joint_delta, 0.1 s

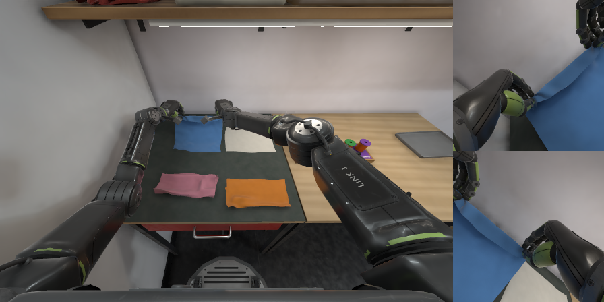R joints 82 -2 -113 40 -154 25 -93, 754 36 937, 47 11 -88, 85 21 48, 0, tips 15 43 123, 22 55 125, 4 53 124, -12 49 122, -28 52 110. L joints 48 12 -9 56 35 -40 -21, 752 228 934, 46 -12 -88, -85 22 -47, 0, tips 16 -44 122, 21 -59 125, 4 -57 124, -13 -55 122, -28 -56 109. Torso joints 448. Base. Head 0 49. Camera 104 1 1414, 66 0 -75, 0 -100 0

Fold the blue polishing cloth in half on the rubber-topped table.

R503503501508499504501500t501509497i499492497m500499499r500500500 L499501500504498497503500t501494497i500506498m500501499r500500500l500500500 B500500500
